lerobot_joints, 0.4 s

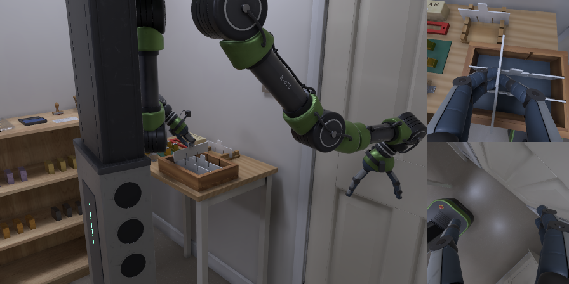R joints 6 37 52 29 -115 36, 652 -212 116, 13 10 -99, 78 -63 4, 126, tips 0 -75 146, 12 74 147, -12 74 147. L joints 65 -8 110 51 -109 36, 367 492 136, 58 18 -79, 21 -98 -8, 0, tips 0 8 144, 12 -7 146, -12 -7 146. Torso joints 739. Base. Camera -355 -880 639, 50 81 -31, 85 -52 0
{"right_j1.pos": 5.5, "right_j2.pos": 36.9, "right_j3.pos": 52.3, "right_j4.pos": 28.9, "right_j5.pos": -115.4, "right_j6.pos": 36.1, "right_grip.pos": 100, "right_thumb_x.pos": 0.0, "right_thumb_y.pos": -74.8, "right_thumb_z.pos": 145.6, "right_index_x.pos": 11.5, "right_index_y.pos": 73.6, "right_index_z.pos": 146.7, "right_middle_x.pos": -11.5, "right_middle_y.pos": 73.6, "right_middle_z.pos": 146.7, "left_j1.pos": 64.8, "left_j2.pos": -7.6, "left_j3.pos": 109.7, "left_j4.pos": 50.5, "left_j5.pos": -109.2, "left_j6.pos": 36.4, "left_grip.pos": 0, "left_thumb_x.pos": 0.0, "left_thumb_y.pos": 8.1, "left_thumb_z.pos": 144.1, "left_index_x.pos": 11.5, "left_index_y.pos": -7.2, "left_index_z.pos": 146.0, "left_middle_x.pos": -11.5, "left_middle_y.pos": -7.0, "left_middle_z.pos": 146.0, "t1.pos": 738.5, "forward.pos": 0.0, "left.pos": 0.0, "turn_left.pos": 0.0}

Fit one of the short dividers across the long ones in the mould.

{"right_j1.pos": 5.5, "right_j2.pos": 37.0, "right_j3.pos": 52.2, "right_j4.pos": 28.9, "right_j5.pos": -115.4, "right_j6.pos": 36.1, "right_grip.pos": 100, "right_thumb_x.pos": 0.0, "right_thumb_y.pos": -74.8, "right_thumb_z.pos": 145.6, "right_index_x.pos": 11.5, "right_index_y.pos": 73.6, "right_index_z.pos": 146.8, "right_middle_x.pos": -11.5, "right_middle_y.pos": 73.6, "right_middle_z.pos": 146.8, "left_j1.pos": 65.4, "left_j2.pos": -8.1, "left_j3.pos": 107.3, "left_j4.pos": 50.0, "left_j5.pos": -107.5, "left_j6.pos": 33.4, "left_grip.pos": 0, "left_thumb_x.pos": 0.0, "left_thumb_y.pos": -9.0, "left_thumb_z.pos": 135.1, "left_index_x.pos": 11.5, "left_index_y.pos": 8.8, "left_index_z.pos": 138.0, "left_middle_x.pos": -11.5, "left_middle_y.pos": 8.8, "left_middle_z.pos": 138.1, "t1.pos": 738.6, "forward.pos": 0.0, "left.pos": 0.0, "turn_left.pos": 0.0}
